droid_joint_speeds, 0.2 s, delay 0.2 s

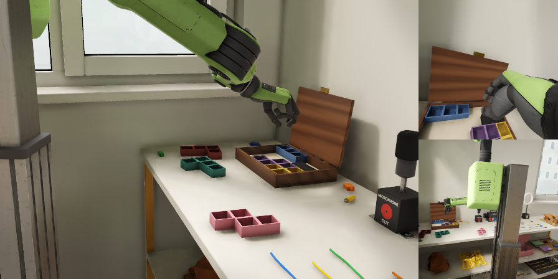R joints -13 58 96 -83 119, 385 -619 896, 27 -32 -91, -18 -94 28, 13, tips 15 33 124, 24 61 125, 6 61 126, -10 40 66. Torso joints 743. Base. Camera -812 -428 1154, 97 1 -25, 2 -100 2

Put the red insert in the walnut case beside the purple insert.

[0.00, 0.00, 0.01, -0.04, 0.00, 0.86, 0.000, 0.000, 0.000, 0.000, 0.000, 0.000, 0.000, 0.000, 0.000, 0.000, 0.000, 0.000, 0.000, 0.000, 0.000, 0.00]
